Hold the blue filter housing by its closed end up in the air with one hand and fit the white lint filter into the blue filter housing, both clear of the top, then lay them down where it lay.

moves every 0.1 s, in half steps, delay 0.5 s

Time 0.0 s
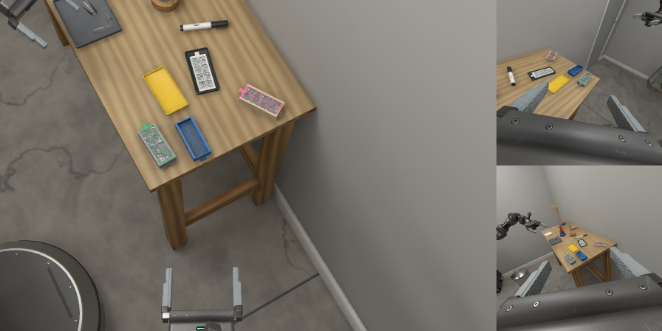C568 R499774305498521598600496503110e458788199 L413802450579540453449499414110e303794462

hold
R500504500 L500504500
R500512500e500514500 L500514500e500514500
R500526500e500528500 L500528500e500528500
R500542500e500542500 L500542500e500542500
R500554500e499548498 L500552500e499548498
R500558500e496552498 L500558500e499552498
R500552500e499550498 L500554500e499550498
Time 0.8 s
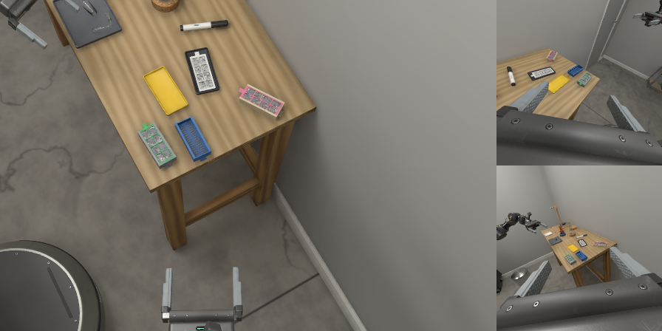C568 R499774305498521598600496503110e458788199 L413802450579540453449499414110e303794462

R500548500e500548500 L500548500e500548500
R500548500e500548500 L500546500e500546500
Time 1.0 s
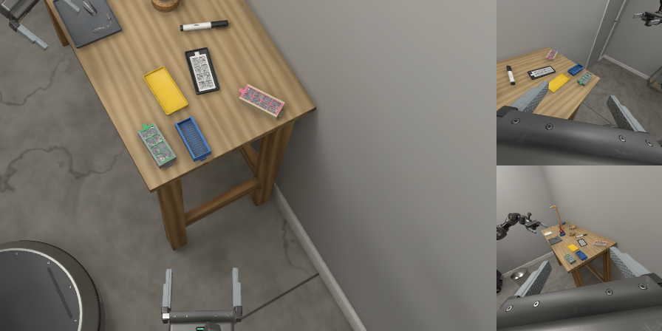C568 R499777305498521598600496503110e458790199 L413804450579540453449499414110e303796462

R500544500e500546500 L500542500e500544500
R500544500e500546500 L500544500e500546500
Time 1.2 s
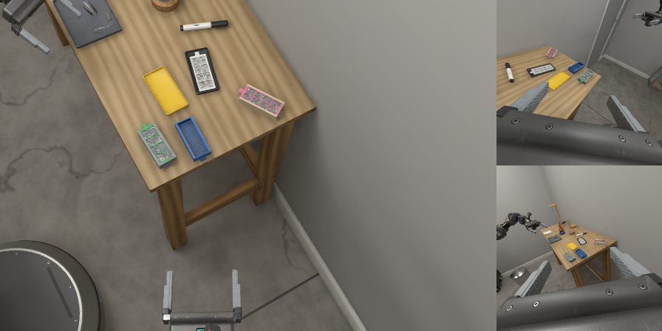C568 R499782305498522598600497503110e458795198 L413809450579540453449499414110e303801462

R500546500e500546500 L500546500e500548500
R500548500e500548500 L500548500e500548500
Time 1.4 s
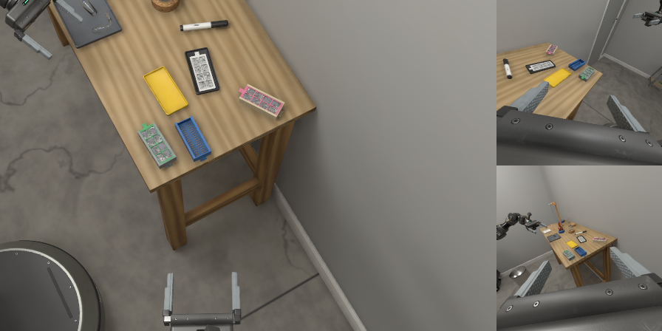C568 R499787305498521598600496503110e457800198 L414814450579540453449499414110e303806462

R500548500e500548500 L500548500e500548500
R500548500e500548500 L500548500e500548500
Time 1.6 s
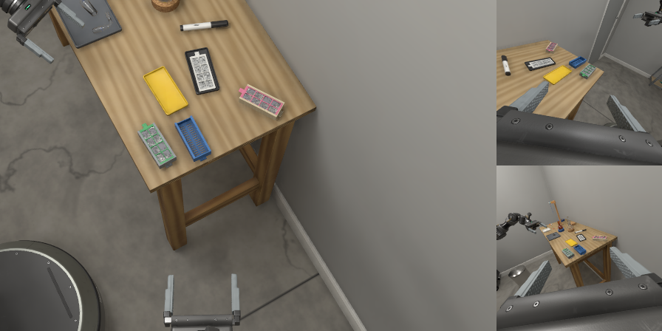C568 R499791305498521598600496503110e457804198 L414819450579540453449499414110e303810462

R500546500e500548500 L499546498e500548500
R499544498e500546500 L499544498e500546500
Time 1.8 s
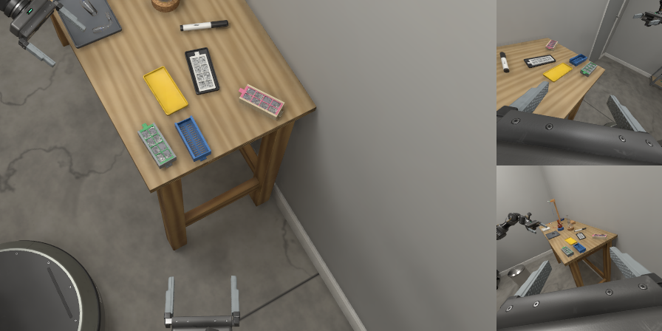C568 R499796305498521598600496503110e458808198 L414823450579540453449499414110e303814462

R500534500e504542502 L500534500e501542502
R500522500e504530502 L500520500e501528502
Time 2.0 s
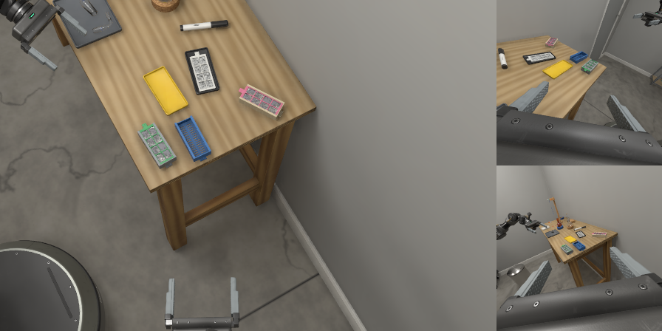C568 R499800305498521598600496503110e457813198 L414828450579540453449499414110e303819462

R500508500
hold
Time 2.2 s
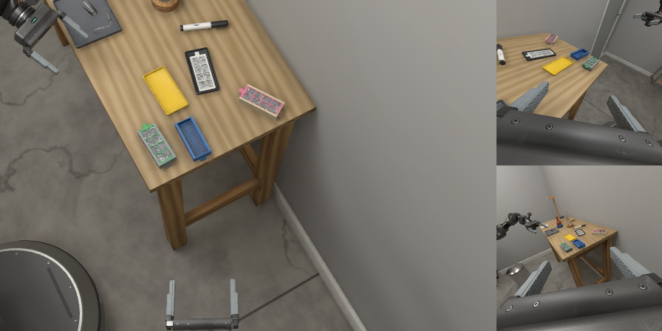C568 R499805305498521598600496503110e458817198 L414832450579540453449499414110e303824462

hold
hold
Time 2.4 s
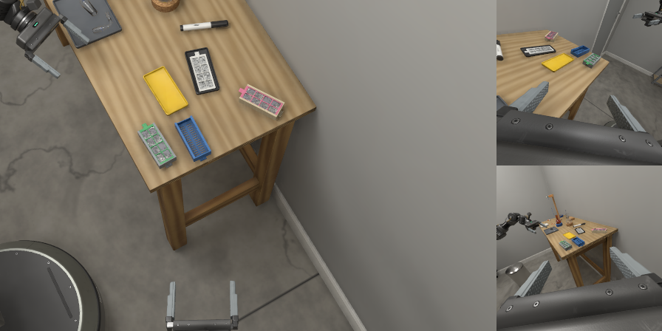C568 R499809305498521598600496503110e458822198 L413837450579540453449499414110e303828462

hold
L524500501501492504478
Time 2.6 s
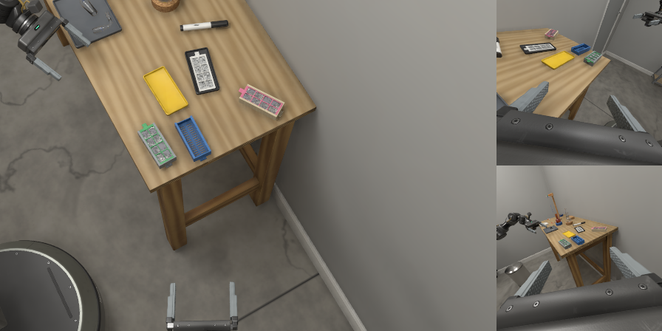C568 R499812305498521598600497503110e458825199 L414839450579540453449499414110e303831462

L549498503501482507500
L585498503503470513500
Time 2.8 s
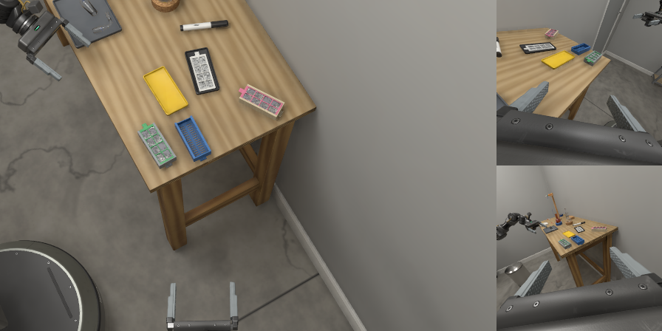C568 R499811305498521598600496503110e458825199 L414839450579540453449499414110e303831462

L609498504502462519500
L622494503504456520500
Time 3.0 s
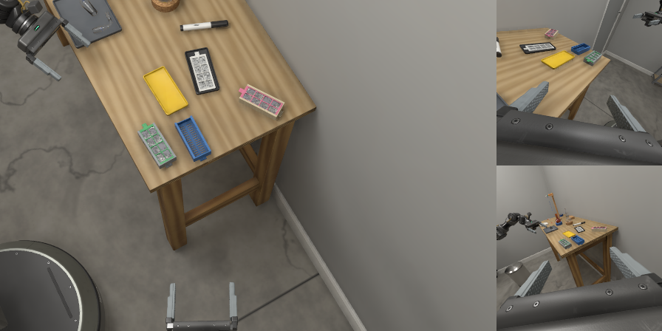C568 R499812305498521598600496503110e458825199 L413839450579540453449499414110e303831462

L626492505504454520500
L623492505504454520500e641464498
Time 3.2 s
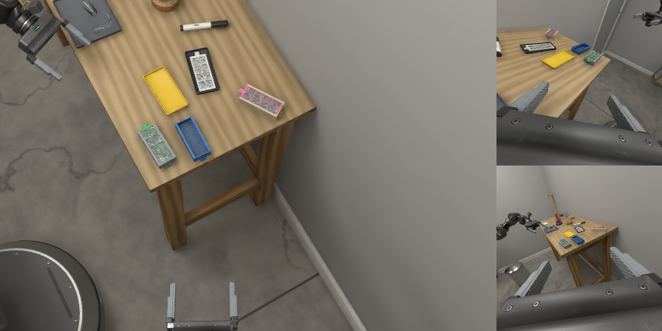C568 R499812305498521598600496503110e458825199 L414839450579540454450498413110e304832462

L623494505504454520500e638440495
L622496506505452522500e639424487
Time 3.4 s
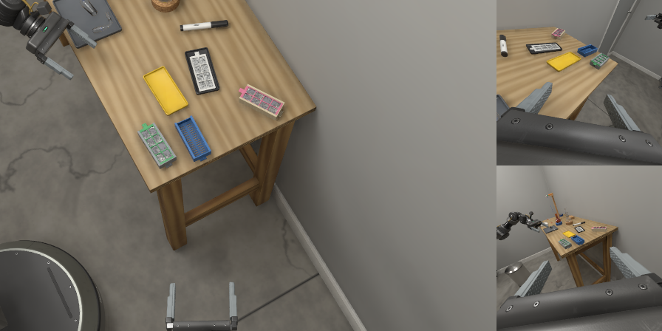C568 R499812305498521598600496503110e458825199 L421839450581543461458497409090e310833463

L619500506507454521500e636416476
L619504509505456519500e633420463
